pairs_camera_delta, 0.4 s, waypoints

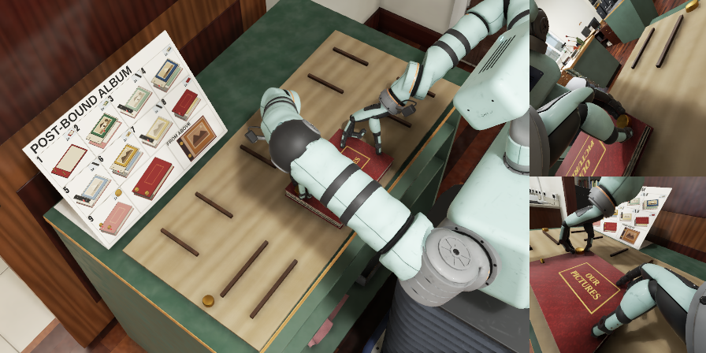R 222 -71 1462, -13 92 37, -95 -22 21, 52, tips 13 -9 104, 13 76 107, 6 36 62. L 79 27 1404, 7 59 81, -46 -70 55, 25, tips 13 -20 104, 20 -58 105, 5 -57 106. Base. Camera 1226, -6 -56 -82

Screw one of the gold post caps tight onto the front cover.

R: position x=+1 y=+3 z=+3 rotation rx=-0.1 ry=+0.7 rz=-0.6 grip=-1 thumb thumb_x=+0 thumb_y=+1 thumb_z=+0 index index_x=-1 index_y=+0 index_z=+0 middle middle_x=+0 middle_y=+0 middle_z=+0 | L: position x=+0 y=+0 z=+0 grip=-19 thumb thumb_x=+1 thumb_y=-18 thumb_z=-5 index index_x=-2 index_y=+12 index_z=-3 middle middle_x=+0 middle_y=+10 middle_z=-3 | base forward=+0 left=+0 turn_left=+0.0
